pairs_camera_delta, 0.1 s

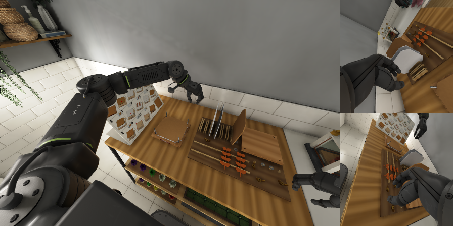R 414 246 344, 0 73 69, -52 -58 62, 30, tips 13 18 105, 19 61 105, 5 60 106, -9 34 55, -18 33 50. L 126 -65 590, 14 51 85, -95 -19 27, 21, tips 13 -22 105, 20 -55 106, 5 -56 106, -9 -34 55, -18 -32 50. Base. Head 26 43. Camera 1401, 0 -73 -68

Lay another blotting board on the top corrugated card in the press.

R: position x=+0 y=+0 z=+0 rotation rx=+0.1 ry=+0.0 rz=+0.0 grip=+1 thumb thumb_x=+0 thumb_y=+0 thumb_z=+0 index index_x=+0 index_y=+0 index_z=+0 ring ring_x=+0 ring_y=+0 ring_z=+0 little little_x=+0 little_y=+0 little_z=+0 | L: position x=+78 y=+15 z=+1 rotation rx=+7.5 ry=+3.2 rz=+1.8 grip=-6 thumb thumb_x=+0 thumb_y=-5 thumb_z=-2 index index_x=+0 index_y=+5 index_z=-1 middle middle_x=+0 middle_y=+4 middle_z=-1 ring ring_x=+0 ring_y=+0 ring_z=-1 little little_x=+0 little_y=+0 little_z=+0 | base forward=+0 left=+0 turn_left=+0.0
